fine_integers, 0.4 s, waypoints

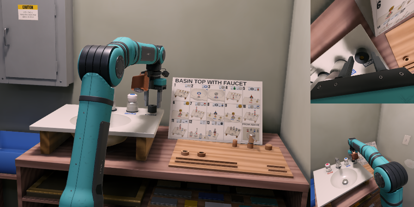R 761 -217 978, 0 1 -100, -49 -87 -1, 52. Base. Camera -841 -192 1328, 98 -2 -21, -2 -100 3
76090,-21710,97767,-30316,7994,16,5165,0,0,0

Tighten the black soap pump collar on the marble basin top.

76084,-21760,97817,-29147,11532,20,3665,0,-1,1
